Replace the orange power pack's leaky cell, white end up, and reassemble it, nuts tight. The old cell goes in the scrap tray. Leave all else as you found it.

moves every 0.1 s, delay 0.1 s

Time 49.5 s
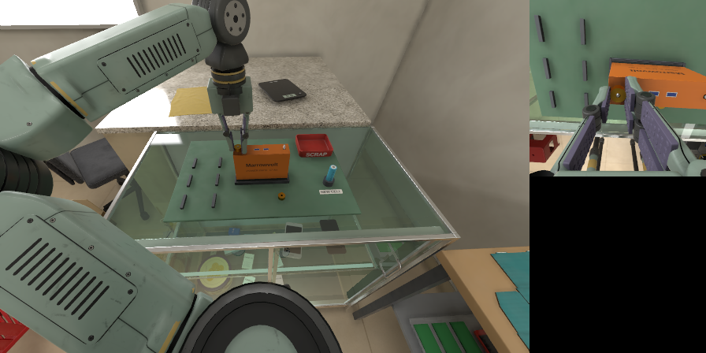C547 R479574348500600500594500533018e424536280 E497547

R501500500500444500500e500499499
R501500500500442500500e499502501
R501500501501442500500e500499499
R501500501501444500500e500499499
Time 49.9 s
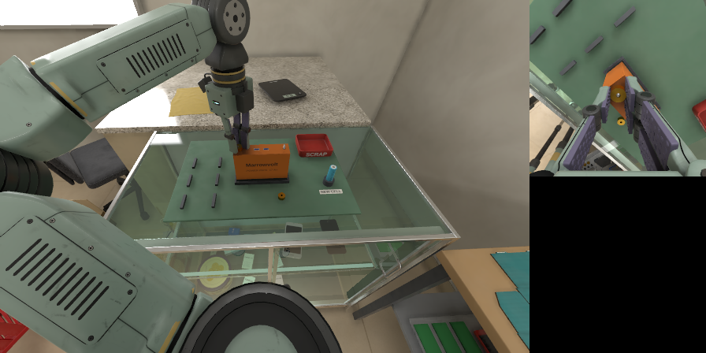C547 R479575348500600500549500587018e424536280 E497547

R500500500500443500500e501497498
R500500500500444499500e501497498
R500500500500447500500
R500500500500467500500e504490495
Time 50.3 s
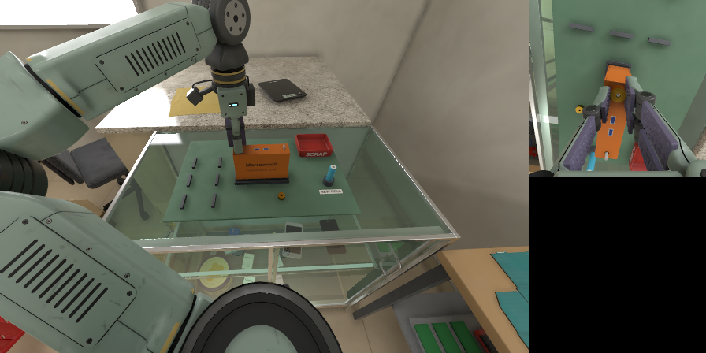C547 R479575348500600500469500595018e424535279 E497547

R500500500500488500500
hold
hold
R500500500500523500509
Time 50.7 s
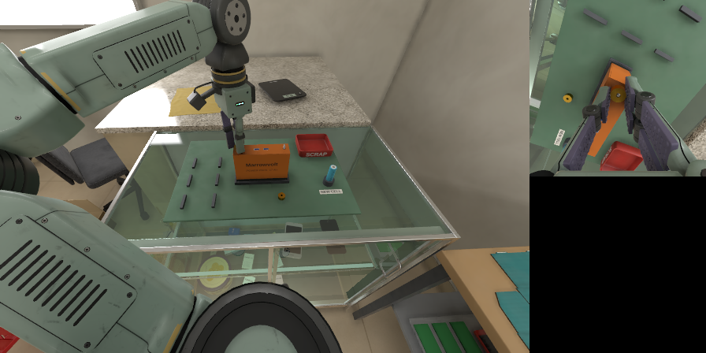C547 R479575348500600500451500587018e425532278 E497547

R500500501500546500500
R500500501500556500500
R500500500500558500500e494529518
R500500500500556500500e496520512
